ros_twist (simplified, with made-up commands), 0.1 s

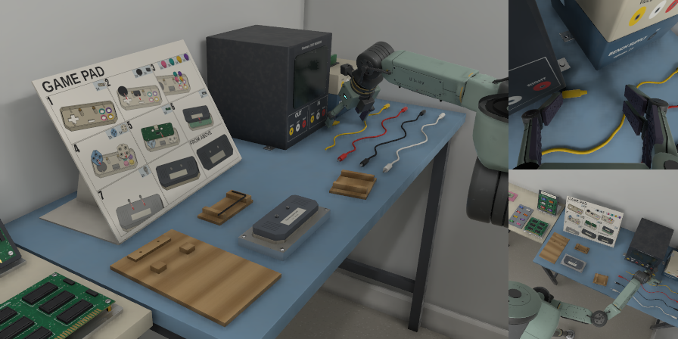R 743 -581 22, 46 -42 -78, -50 -85 16, 92. Base. Camera 152 703 487, 52 -75 -41, -82 -57 0

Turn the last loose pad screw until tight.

twist: {linear: {x: -0.024, y: -0.008, z: 0.000}, angular: {x: 0.00, y: 0.00, z: -0.62}}
gripper: {position: 0.092}
cmd_vel: {linear: {x: 0.000, y: 0.000}, angular: {z: 0.00}}
